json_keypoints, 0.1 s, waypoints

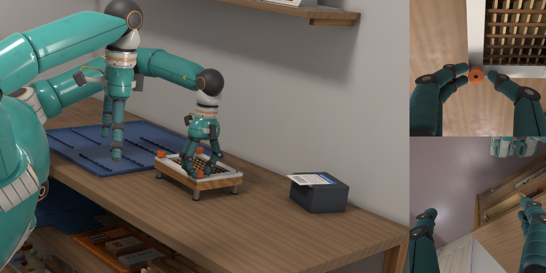R 292 -329 269, 0 0 -100, 0 100 0, 126, tips 0 -75 146, 12 74 147, -12 74 147. L 560 81 82, 0 0 -100, 92 39 0, 30, tips 0 24 146, 12 -22 146, -12 -23 147. Base. Camera 177 -1576 637, 22 94 -26, 97 -20 11
{"right": {"points": [291.9, -328.6, 389.4, 292.0, -401.6, 269.5, 292.0, -255.5, 269.4], "thumb": [0.0, -74.9, 145.6], "index": [11.5, 73.6, 146.7], "middle": [-11.5, 73.6, 146.7]}, "left": {"points": [559.8, 81.2, 202.1, 582.7, 91.2, 82.1, 536.7, 71.6, 82.1], "thumb": [0.0, 24.3, 145.7], "index": [11.5, -22.4, 146.4], "middle": [-11.5, -23.1, 146.9]}, "base": [0.0, 0.0, 0.000]}

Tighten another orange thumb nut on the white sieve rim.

{"right": {"points": [291.8, -328.7, 389.6, 291.9, -401.8, 269.6, 291.9, -255.7, 269.6]}, "left": {"points": [559.4, 81.8, 202.5, 578.7, 96.8, 82.5, 540.0, 66.6, 82.5], "thumb": [0.0, 24.3, 145.8], "index": [11.5, -21.9, 146.3], "middle": [-11.5, -21.8, 146.8]}, "base": [0.4, 0.1, 0.000]}
